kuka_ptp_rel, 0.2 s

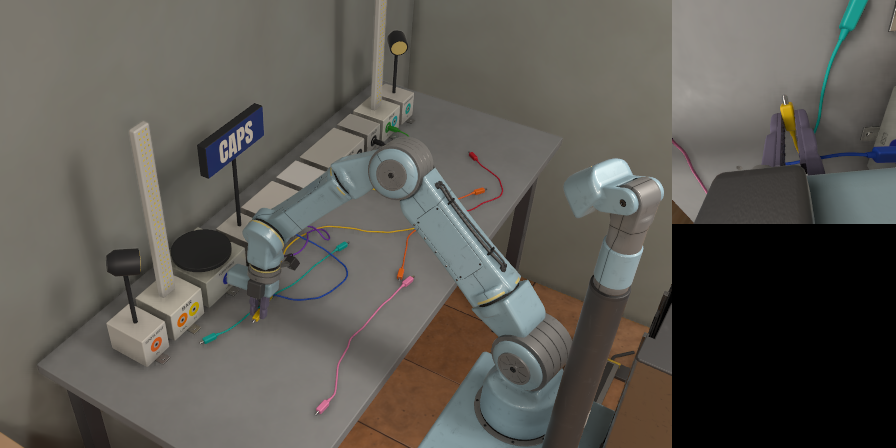R joints 10 46 24 93 -19 50 -100, 609 98 46, -2 22 -97, 99 14 1, 11. Torso joints 464. Base. Camera -172 1022 1286, 42 -65 -64, -84 -55 1

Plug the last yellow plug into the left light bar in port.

PTP_REL {A1 -1.53, A2 -0.96, A3 -1.91, A4 0.74, A5 2.85, A6 -2.86, A7 7.76}
GRIP(0.0)
